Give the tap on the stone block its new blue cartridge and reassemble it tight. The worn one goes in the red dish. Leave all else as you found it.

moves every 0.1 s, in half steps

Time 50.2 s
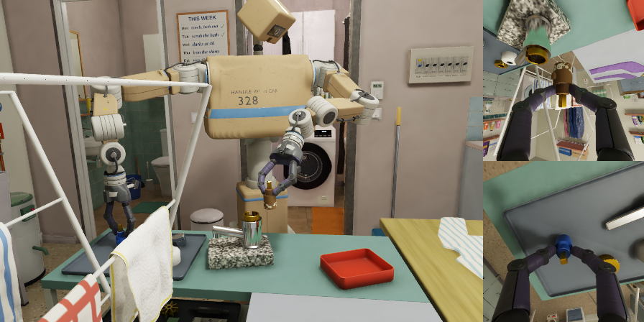C512 R409600479500600500588500453021t500481646i500519646e394501522 L520566455457564436583500444017t500515645i500482646e598519528

Rt500504500i500496500 L591526467500476500500
Rt500499500i500496500 L590526465500476500500t500493498i500514495
Rt500499500i500495500 L591528467500474500500t500496499i500509497
L590526465500474500500
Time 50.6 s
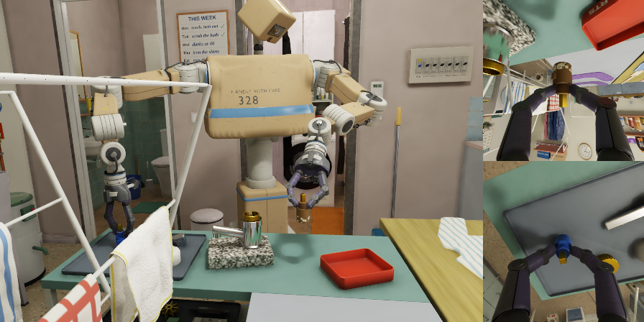C512 R409600479500600500588500453020t500480646i500517647e394501522 L539572447470564430592500460018t500516646i500482646e606521531

Ri500499500 L587526467500474500500
Rt500506498i500493497 L588528466500474500500
Rt500511496i500486494 L588528466499474498500
Rt500514495i500481492 L581532469499476498500
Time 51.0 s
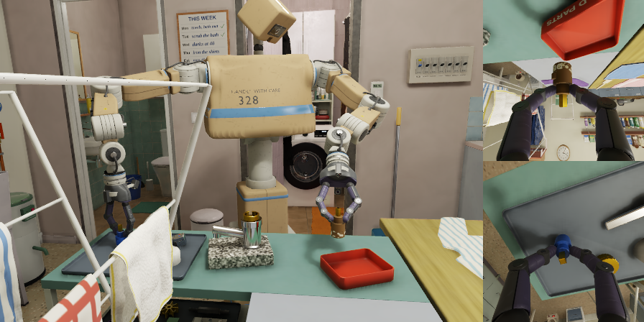C512 R409600479500600500588500453018t500482646i500516646e394501522 L558579438484565425598500479018t500516646i500482646e609523533

L566538477498482501500t500494498i500511496
Ri500480492 L540538487498488501500t500492497i500513495
L516528499t500491496i500515494
Ri500480491 L504514502t500490496i500517493
